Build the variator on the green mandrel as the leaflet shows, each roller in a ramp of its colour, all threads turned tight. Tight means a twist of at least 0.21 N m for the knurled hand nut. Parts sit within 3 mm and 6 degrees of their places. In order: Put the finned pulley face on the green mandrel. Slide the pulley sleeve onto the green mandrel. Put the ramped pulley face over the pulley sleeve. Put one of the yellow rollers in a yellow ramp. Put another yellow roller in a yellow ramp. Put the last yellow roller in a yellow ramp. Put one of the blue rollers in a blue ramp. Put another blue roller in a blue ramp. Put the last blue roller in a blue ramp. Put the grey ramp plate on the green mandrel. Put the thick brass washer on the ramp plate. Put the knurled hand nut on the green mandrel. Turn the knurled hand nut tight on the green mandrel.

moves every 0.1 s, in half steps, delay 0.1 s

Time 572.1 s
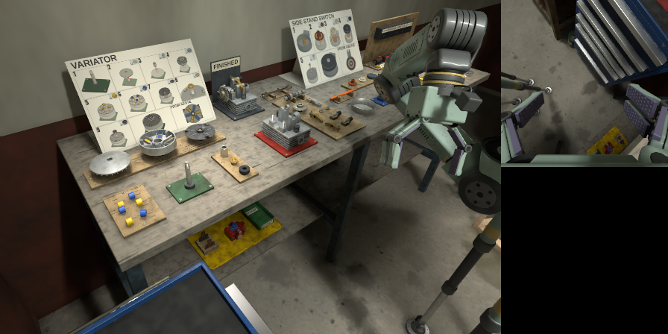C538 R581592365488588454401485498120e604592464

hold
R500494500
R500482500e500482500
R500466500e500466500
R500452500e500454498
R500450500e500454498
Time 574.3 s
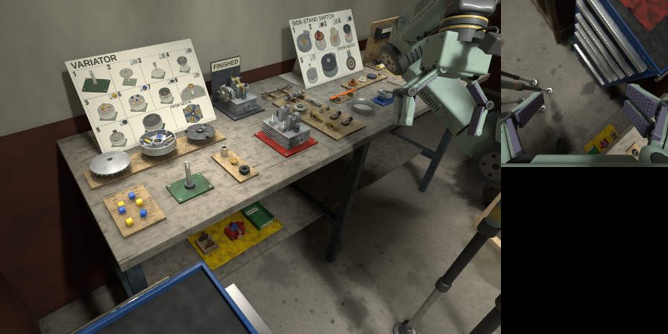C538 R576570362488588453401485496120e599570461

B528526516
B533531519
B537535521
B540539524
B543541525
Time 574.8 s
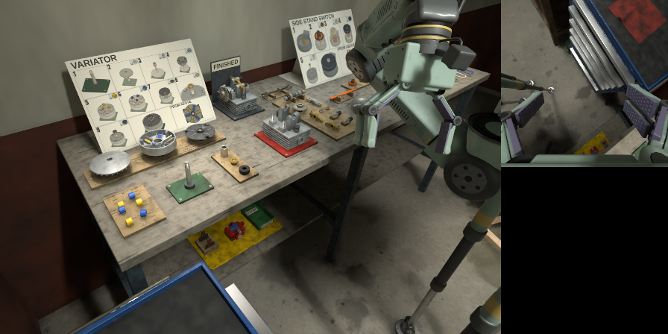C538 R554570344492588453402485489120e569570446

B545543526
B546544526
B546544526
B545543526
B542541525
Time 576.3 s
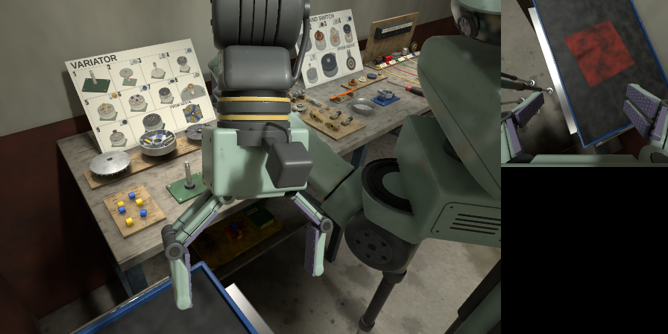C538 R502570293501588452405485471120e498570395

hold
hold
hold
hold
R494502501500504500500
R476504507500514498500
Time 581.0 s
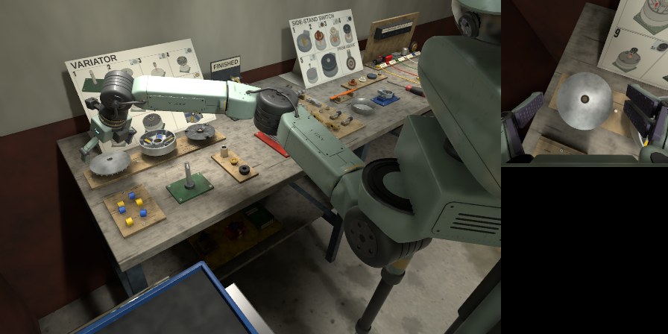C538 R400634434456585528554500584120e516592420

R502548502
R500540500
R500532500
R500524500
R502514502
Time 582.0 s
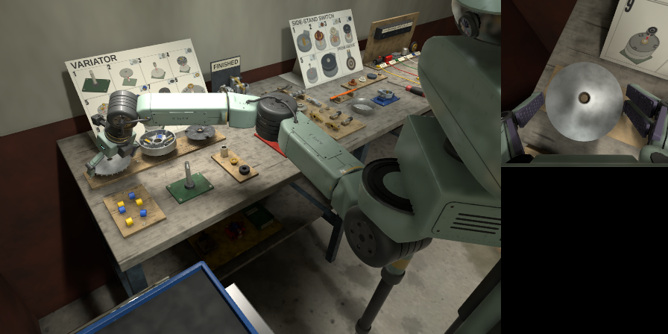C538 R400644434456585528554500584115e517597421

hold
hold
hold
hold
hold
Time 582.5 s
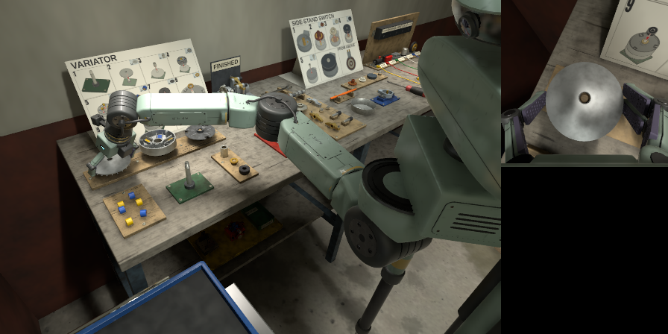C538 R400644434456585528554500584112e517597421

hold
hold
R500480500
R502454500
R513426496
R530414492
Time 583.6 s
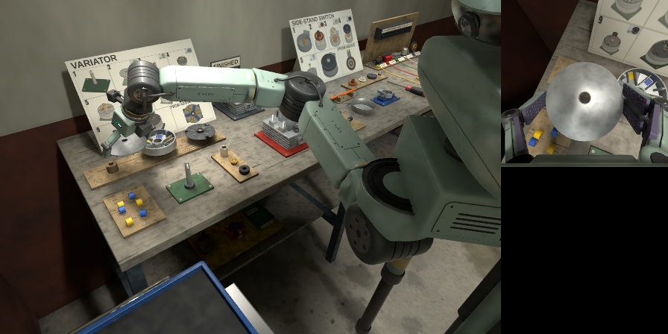C538 R422625428456585529554500584112e537585427

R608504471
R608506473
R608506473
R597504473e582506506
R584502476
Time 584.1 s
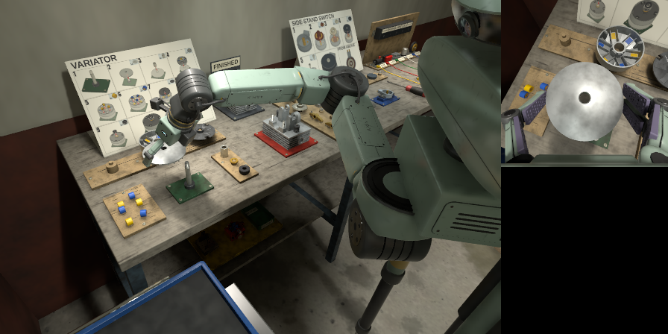C538 R449626421456585529554500584111e562584431

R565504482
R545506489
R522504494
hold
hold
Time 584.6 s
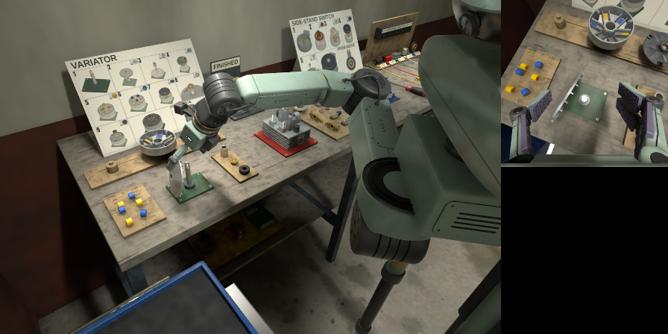C538 R459626418456585528554500584102e571585431

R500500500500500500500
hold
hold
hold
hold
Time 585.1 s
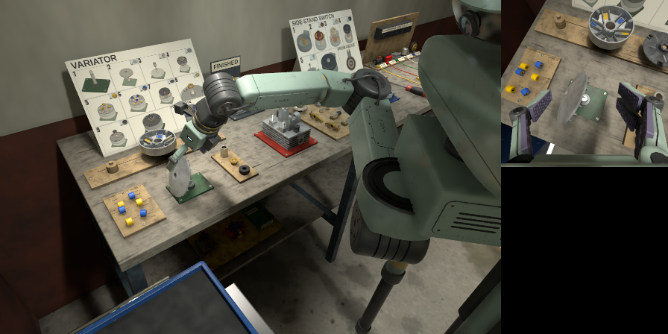C538 R459626418456585528554500584102e571585431

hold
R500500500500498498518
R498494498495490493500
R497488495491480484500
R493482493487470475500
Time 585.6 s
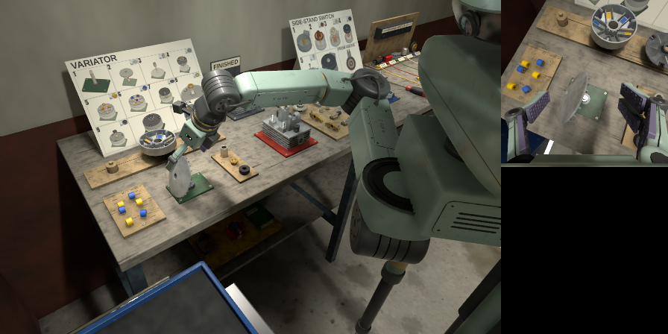C538 R459625418459588522548500588114e569585431

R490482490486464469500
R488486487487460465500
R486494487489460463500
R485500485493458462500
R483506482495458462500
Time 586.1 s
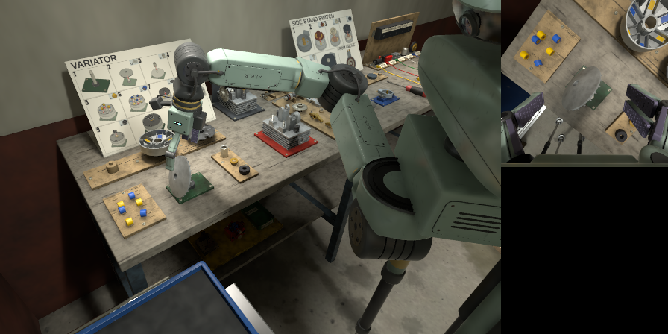C538 R456622415485599502514500599120e552582430

R481508484499460463500
R483512484502460462500
R484514487506460460500
R488516489507460463500e420484463
R489516492511458464500e427474457
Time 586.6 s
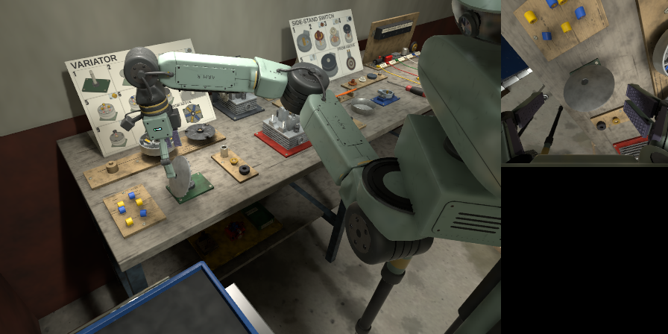C538 R452625411520598504476501597120e528579422

R493518495513460466500e435482460
R495520497515464468500e444488462
R496520499513468474500e456480465
R500514502512476482500e473482474
R502508500509484487500e483492484
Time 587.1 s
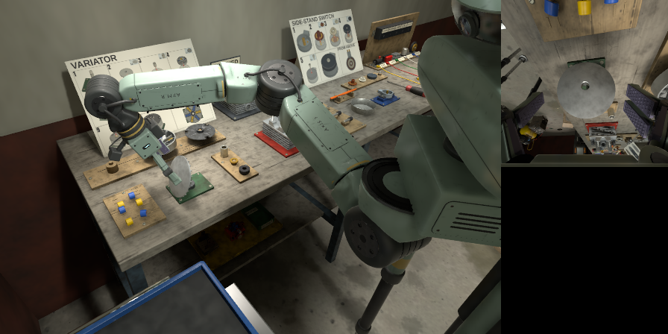C538 R450630410540589524448500585120e515574413

R502506500
hold
R500500500500500500500
hold
R500504500
R507518505
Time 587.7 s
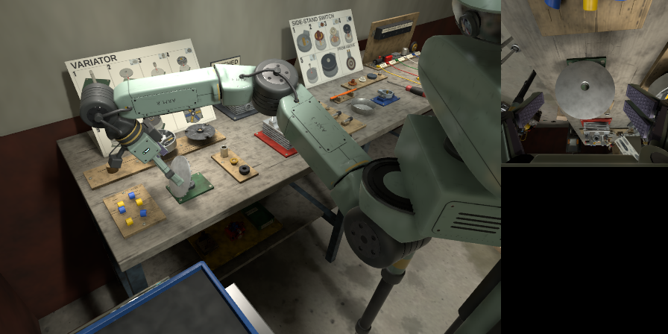C538 R451631410542587527445500584120e514574412

R514532511
R516536511
R515528509
R513524507
R511520506
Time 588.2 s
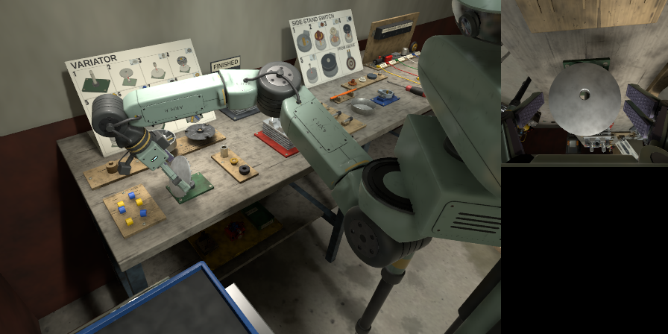C538 R454639413542587527445500584120e517577415

R505512505
R502504502
hold
R500500500500498500482
hold
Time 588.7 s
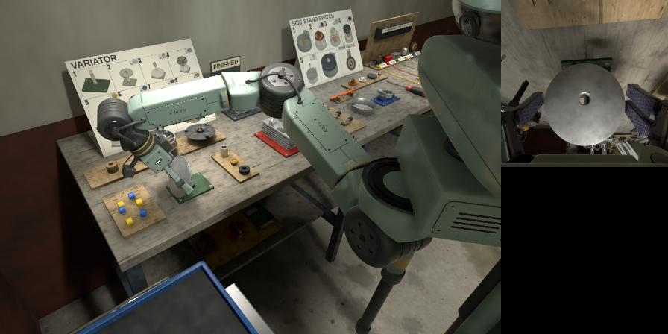C538 R455640413542587527445500584120e517578416

hold
hold
hold
hold
hold
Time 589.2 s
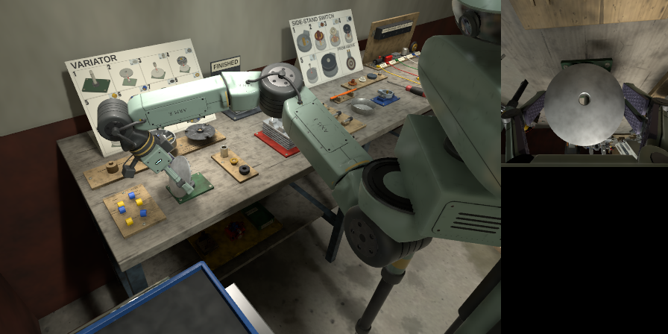C538 R455640413541587527445500583111e517578416

hold
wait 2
R495486497
R491474494499502504500
R491468492493502513500
R493472495485502522500
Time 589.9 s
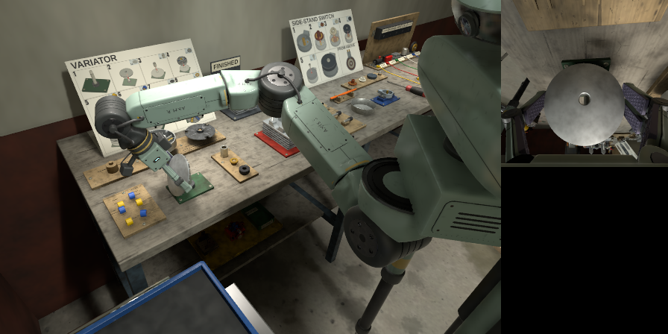C538 R454637412540588526445500584110e518576416

R495474497480502531500
R496472499474502538500
R498472500474502540500
R502476502473504542500
R504482503473504542500
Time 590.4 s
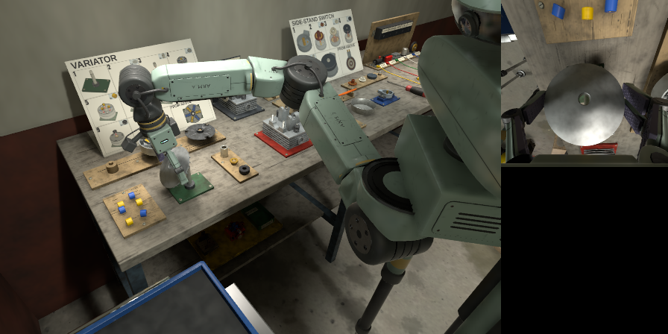C538 R453630412511599507447500585110e537576425

R507484507473504542500
R512488511474502540500
R516492513476502540500
R515496515476504538500
R517498516478504536500
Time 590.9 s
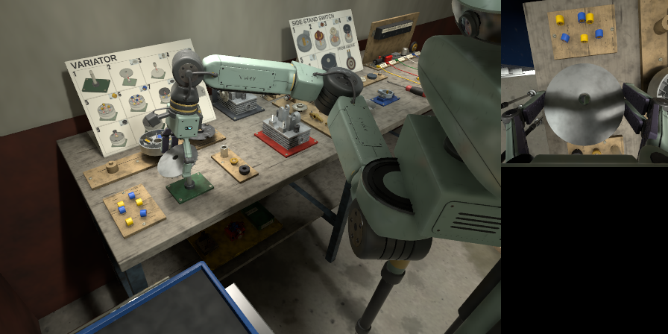C538 R455627414474595485449500586110e562590432

R516500513482502531500
R514500513485502525500
R510502510488500518500
R509502508493500513500
hold
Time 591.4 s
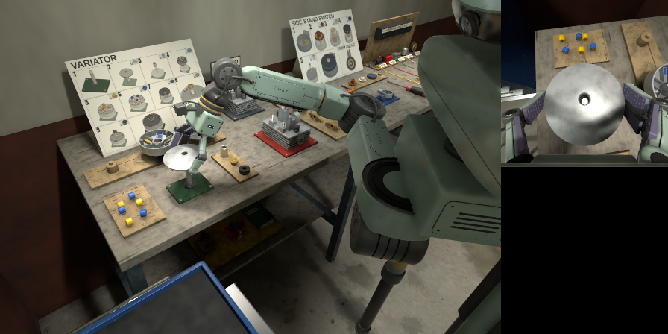C538 R459627417452583472451500587110e575604433

hold
R500498500500500500500
hold
R500500500
R500510498
R498522498
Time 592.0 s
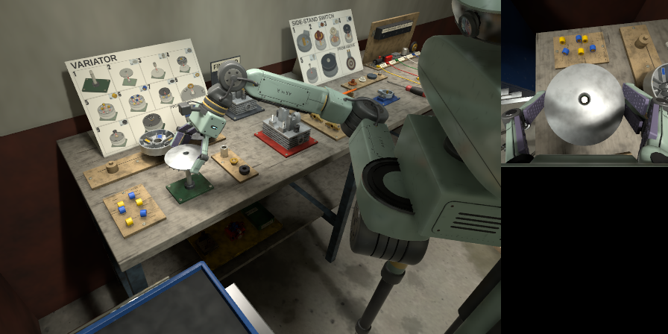C538 R459628418450582472451500587110e576605433

R498526500
R500526500
R500526500
R500532500
R500544500
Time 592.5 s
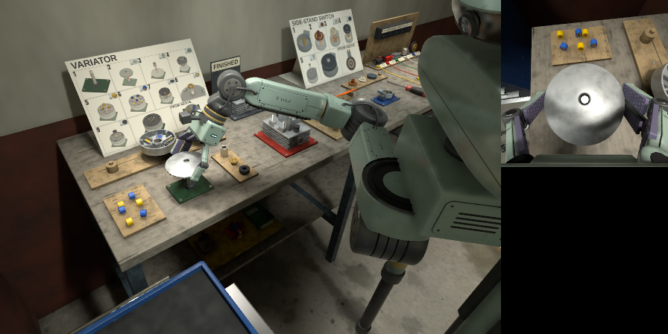C538 R459635418450582472451500587111e577609433

R500554500
R500548500
R500538500
R500528500
R500520498
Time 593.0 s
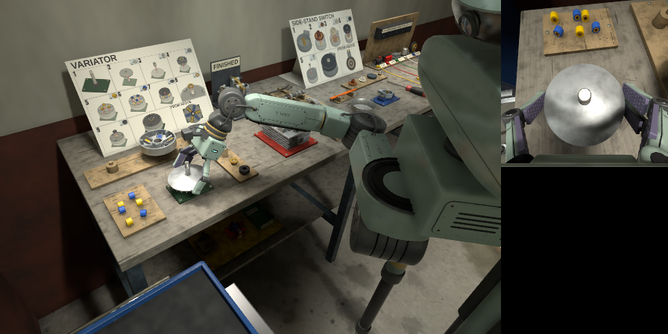C538 R459647418450582472451500587110e578615432

R500512498
hold
R500500500
hold
R500502500500500500510
hold
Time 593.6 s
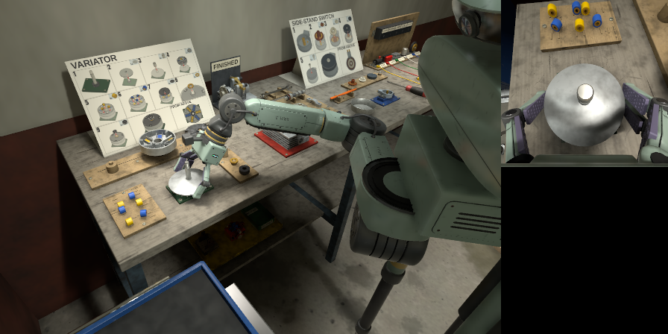C538 R459649418450582472451500587110e578616432

hold
hold
R500494500
R500474500
R500452500500502500500
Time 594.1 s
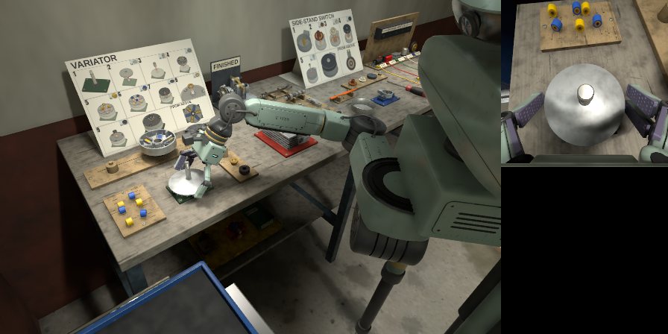C538 R459647417450582472451500587120e578615432

R500432502500516498500
R501420504500532498500
R506416511500546498500
R514422521501554496460
R521434537501558496460
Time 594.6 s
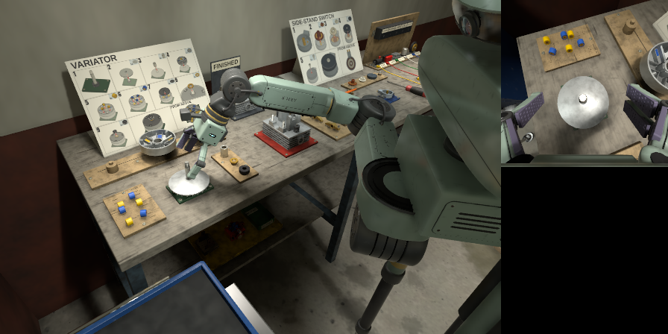C538 R460627420446583489480500598120e581598431

R529450549501558496460
R540468567499558496460
R548484577499558496460
R552496584498558498460
R554502584498558498465
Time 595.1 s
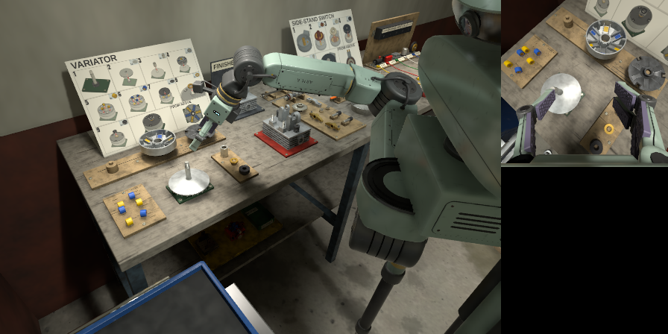C538 R471620438450585517533500594084e590584426

R548512575499558496500
R542522566499560496500
R532536551499554496500
R525548540498546498500
R514546521498534498500
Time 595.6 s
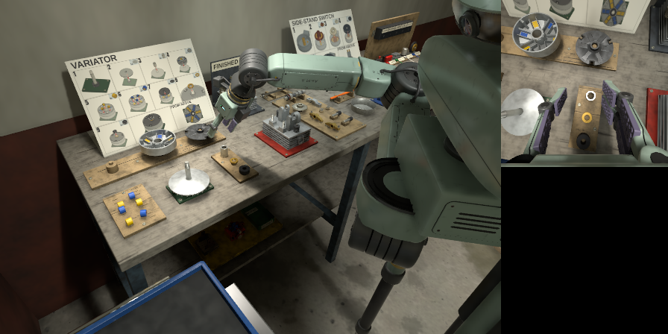C538 R481627453466587536573500568058e592578424

R506538509498526498500
R502520502
R502506500500504500500
hold
hold
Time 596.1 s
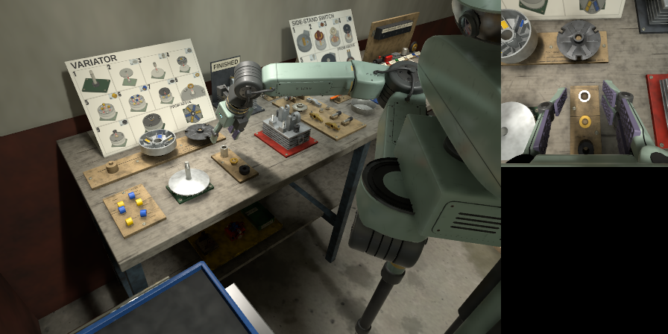C538 R482632455471587539581500559058e590578424

R498522498500500500482
R498542498
R500548498
R500542500
R500534500
